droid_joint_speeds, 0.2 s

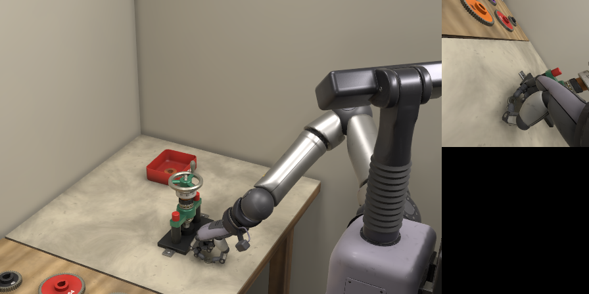R joints 130 53 37 134 -133 -50 89, 449 -116 850, 6 1 -100, 99 14 6, 9, tips 14 23 90, 15 53 92, 5 37 58, -9 34 51. Torso joints 688. Base. Camera -151 1012 1848, 40 -78 -48, -89 -46 1

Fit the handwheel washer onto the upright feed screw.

[0.00, 0.00, 0.00, 0.00, 0.00, 0.00, 0.00, 0.93, 0.001, -0.021, 0.007, -0.001, 0.011, 0.006, 0.000, 0.000, -0.008, 0.000, 0.000, -0.006, 0.000, 0.000, 0.000, 0.00]
